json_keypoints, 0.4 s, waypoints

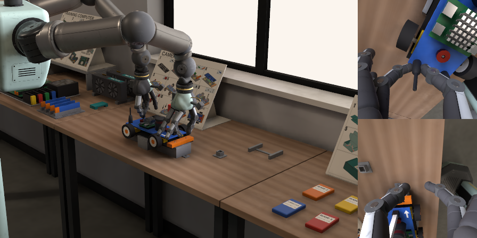R 531 -355 928, 0 0 -100, -97 -26 0, 25, tips 0 -22 144, 23 102 129, 0 21 147, -23 101 131. L 546 29 884, 3 4 -100, -78 -63 -4, 9, tips 0 13 144, 23 -79 145, 0 -14 145, -23 -83 144. Base. Camera -363 -1998 1623, 44 83 -33, 88 -47 0
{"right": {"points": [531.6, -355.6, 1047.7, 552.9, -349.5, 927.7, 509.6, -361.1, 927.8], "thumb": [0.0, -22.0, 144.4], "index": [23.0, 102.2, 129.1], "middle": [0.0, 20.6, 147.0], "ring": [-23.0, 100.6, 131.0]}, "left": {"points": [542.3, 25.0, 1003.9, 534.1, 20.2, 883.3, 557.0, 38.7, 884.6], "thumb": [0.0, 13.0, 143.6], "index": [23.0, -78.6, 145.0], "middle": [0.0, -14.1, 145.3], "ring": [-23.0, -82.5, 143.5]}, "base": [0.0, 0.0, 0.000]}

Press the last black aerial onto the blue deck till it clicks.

{"right": {"points": [531.7, -355.7, 1047.7, 553.3, -349.5, 927.7, 509.5, -361.2, 927.8], "thumb": [0.0, -21.7, 144.7], "index": [23.0, 102.7, 129.2], "middle": [0.0, 20.5, 147.1], "ring": [-23.0, 103.0, 128.7]}, "left": {"points": [542.5, 25.0, 990.3, 537.9, 23.1, 869.9, 553.4, 35.7, 870.8], "thumb": [0.0, -16.3, 125.8], "index": [23.0, -78.3, 145.2], "middle": [0.0, 29.0, 115.2], "ring": [-23.0, -82.9, 143.3]}, "base": [-0.1, 0.0, 0.000]}
